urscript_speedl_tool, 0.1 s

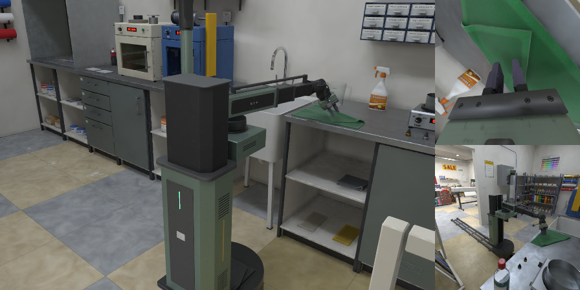R 667 551 1966, 59 81 5, -81 59 -2, 20. Base. Camera 1485, 0 36 93, 100 -1 0

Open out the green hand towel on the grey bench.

speedl(in_tool([-0.009, 0.018, 0.011, -0.18, -0.01, 0.12]), a=5)
rq_move(163)
set_base([0.000, 0.000, 0.00])
